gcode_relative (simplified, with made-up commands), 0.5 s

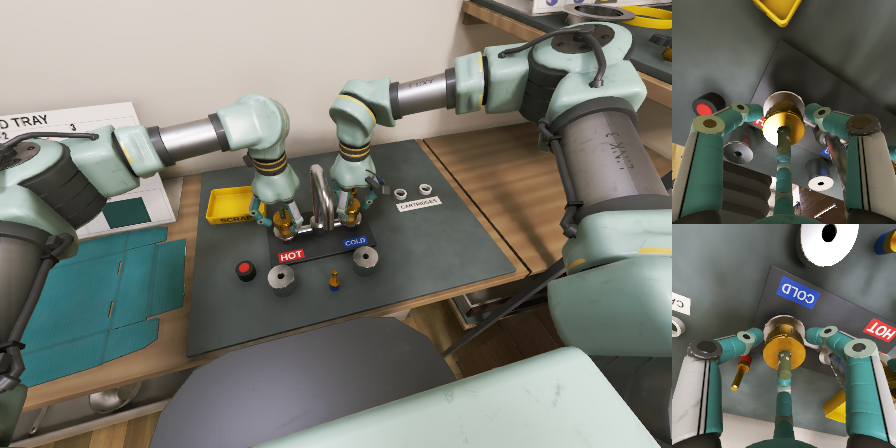R 511 -161 980, 0 0 -100, 13 99 0, 53, tips 0 -34 147, 30 17 146, -30 17 146. L 510 -1 981, 0 1 -100, 87 -50 0, 54, tips 0 35 147, 30 -17 146, -30 -18 147. Base. Head -14 51. Camera 102 -20 1442, 61 -16 -78, -25 -97 0

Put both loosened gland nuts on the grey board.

T1 G91 G1 X0.5 Y0.3 Z-0.8 A0.0 B0.1 C-7.7 S53.3
T2 G91 G1 X-0.1 Y0.4 Z0.3 A0.0 B0.0 C-7.5 S53.8
